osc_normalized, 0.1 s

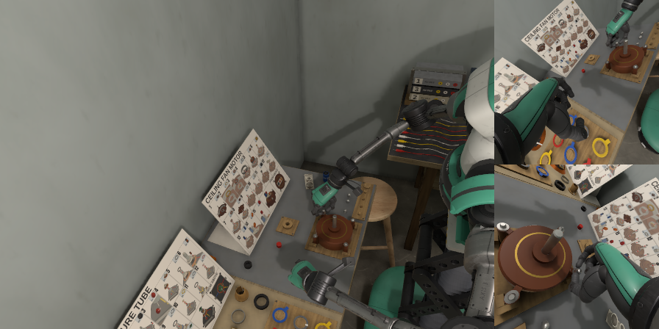R 460 -41 57, -1 -1 -100, 71 70 -2, 5, tips 18 33 106, 19 62 108, 6 44 63, -10 41 58, -22 40 52. L 400 319 188, -11 -14 -98, -82 58 1, 31, tips 16 -15 107, 16 -78 108, 6 -44 75, -10 -40 66, -22 -39 59. Base. Camera 238 836 1235, 37 -62 -70, -91 -39 -13

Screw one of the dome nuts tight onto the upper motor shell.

[0.006, 0.004, -0.003, 0.000, 0.004, 0.223, 0.91, 0.000, 0.000, 0.000, 0.000, 0.000, 0.000, 0.000, 0.001, 0.019, -0.002, 0.002, 0.018, 0.001, -0.002, 0.015, 0.000, 0.000, 0.000, 0.000, 0.000, 0.000, 0.34, 0.000, 0.000, 0.000, 0.000, 0.000, 0.000, 0.000, 0.000, 0.000, 0.000, 0.000, 0.000, 0.000, 0.000, 0.000, 0.000, 0.000, 0.000]
